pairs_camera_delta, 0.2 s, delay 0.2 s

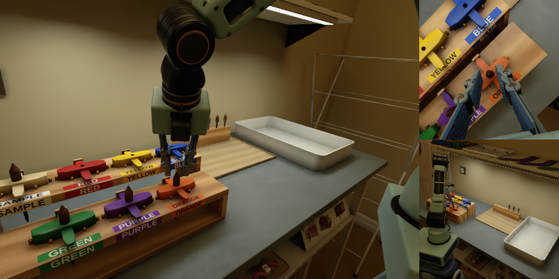R -71 59 510, -13 71 69, 99 2 17, 28. Base. Camera 409, 7 -93 -36

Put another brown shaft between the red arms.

position x=+11 y=-55 z=+35 rotation rx=+0.6 ry=-2.6 rz=-1.2 grip=+4
